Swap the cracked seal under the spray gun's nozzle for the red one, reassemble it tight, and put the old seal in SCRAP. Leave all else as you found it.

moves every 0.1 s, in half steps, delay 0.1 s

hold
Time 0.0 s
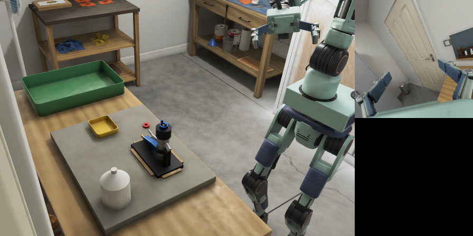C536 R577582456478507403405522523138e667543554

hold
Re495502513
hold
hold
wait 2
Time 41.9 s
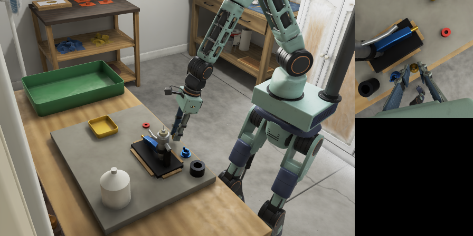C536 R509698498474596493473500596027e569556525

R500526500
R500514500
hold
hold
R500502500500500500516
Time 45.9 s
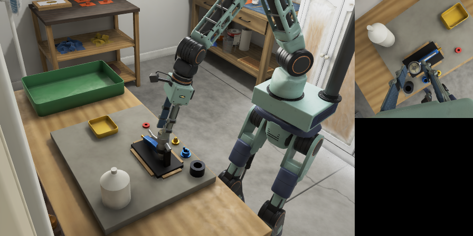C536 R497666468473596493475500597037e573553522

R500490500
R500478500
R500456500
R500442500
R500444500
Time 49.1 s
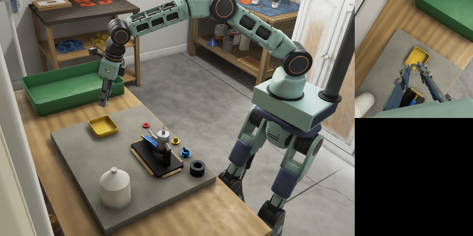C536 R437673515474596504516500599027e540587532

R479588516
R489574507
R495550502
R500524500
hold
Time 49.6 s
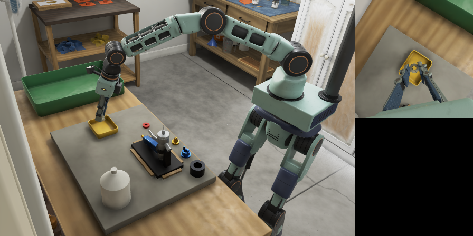C536 R434689518473596505516500599027e536596533

hold
hold
R501516498
R500532500
R500538500
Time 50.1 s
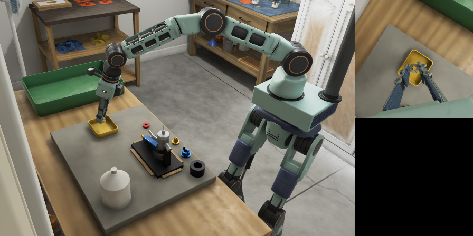C536 R434693517473596505516500599027e535597533

R500534500
R501530498
R500522500
R500512500
hold
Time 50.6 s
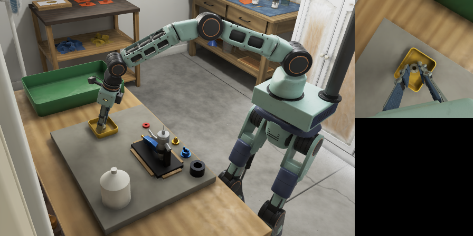C536 R434700517473596505516500599027e534601532

hold
R500500500500500500516
R500498500
hold
R500496500
R500480500
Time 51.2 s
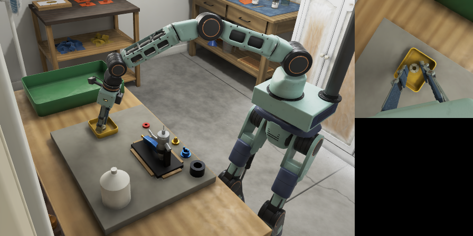C536 R434700517473596505516500599043e534600532

R504458501
R525436503
R549430506500502500508
R577452512
R599484516
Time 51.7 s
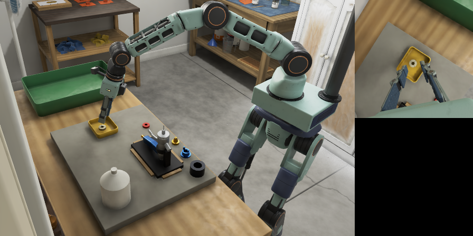C536 R442686518472596505517500599046e542582535

R607500517e561416504
R608500513499502497500
R608502513
R601508515
R571520510
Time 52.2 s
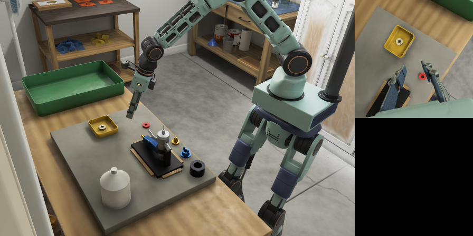C536 R471685523472596504518501598051e559562536

R536532505
R513526501
hold
hold
hold
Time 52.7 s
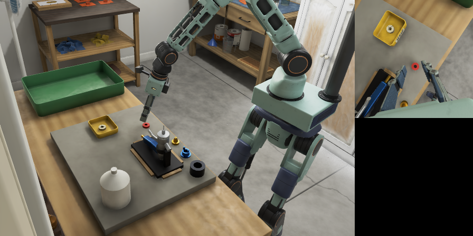C536 R478690524472596505518500598051e560562536

R499514502
R501530503
R502538501
R501538498
R500530500
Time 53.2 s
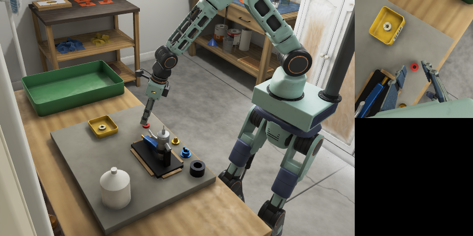C536 R478696524473596505518500598051e556565535

R500522500500500500468
R500512500
R500506500
hold
hold
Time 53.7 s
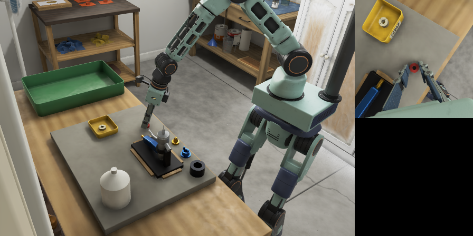C536 R478701524473596505518500598029e554567534

hold
hold
R500492500
R500482500
R500470500
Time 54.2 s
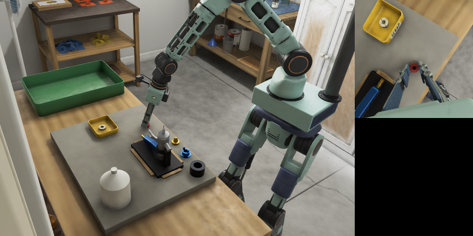C536 R478699524473596505518500598029e555566535

R500462500
R500464500
R500472500
R500484500
hold
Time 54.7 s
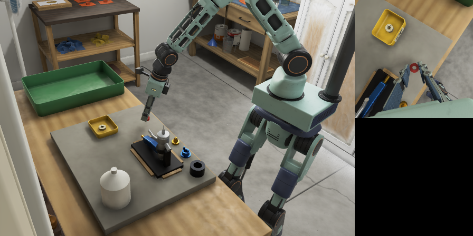C536 R478691524473596505518500598029e559562536

hold
hold
R501482498500498500500
R500460494500496500500
R502434488500492500500
R506416485501488498500
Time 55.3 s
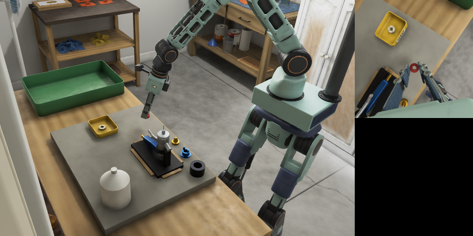C536 R479685523473596504515500599029e564559538

R506404483501486498500
R506406479500486500500
R511414466500486500500
R515422448501484498500
R522438431501484498500
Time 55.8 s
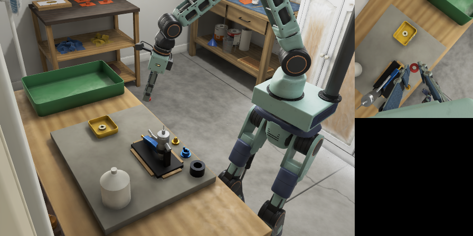C536 R481659516472596501502500600029e576551538

R525458417498484499500
R528478410498486499500
R529490406500486500500
R530498404500486500500
R530500404500486500500
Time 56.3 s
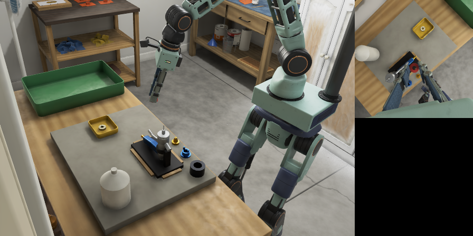C536 R489651492473596497487500599029e580549532

R529502406498486499500
R527504412497488501500
R521516429499490502500
R515530450500492500500
R507540475
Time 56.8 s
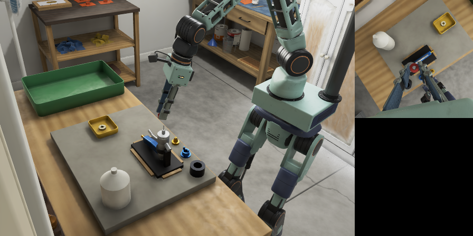C536 R497653470473596494476500597029e577551525

R502542494
R502534501
R500526500
R500524500
R501526503
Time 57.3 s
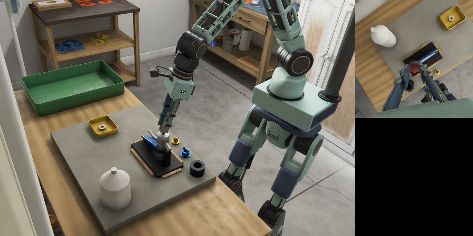C536 R497662468473596493476500597029e574553524

R502530501
R502530501
R502520501
hold
hold
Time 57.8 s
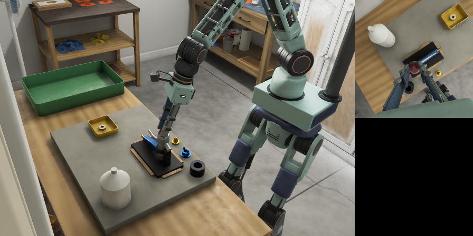C536 R497665468472596493476500597029e573553523

R502524501
R502528501
hold
hold
R502516501
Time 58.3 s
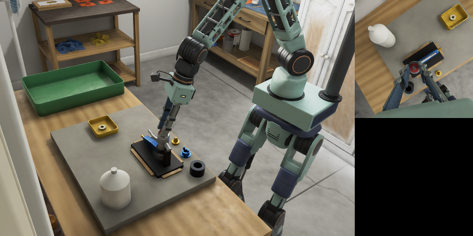C536 R497665468472596493476500597029e573553523

R502506501501500496514
R502502501
R502500501
hold
hold
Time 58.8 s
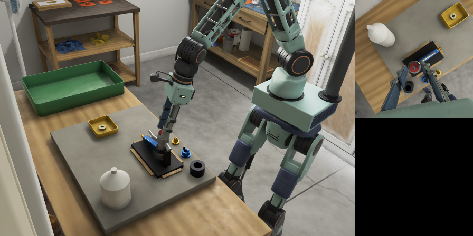C536 R498666468473596493476500597043e573553523

hold
R500496500
R500482500
R501462503
R506440517
R512430535501498498508
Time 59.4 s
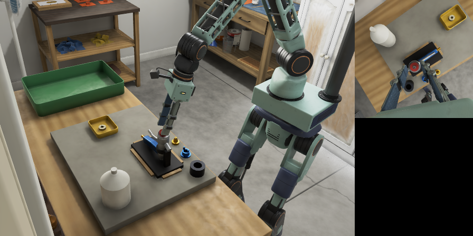C536 R498660468473596493475500597043e577551525

R524450561
R533482583501498498500
R536508591501498498500
R535526588501498498500
R528552573501498498500
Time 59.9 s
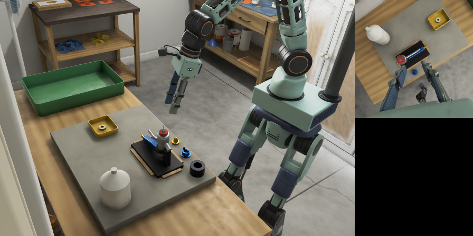C536 R505652488474596493474500596051e592544534

R519576552
R510590530501500498500
R505598510
R502598501
R501594498
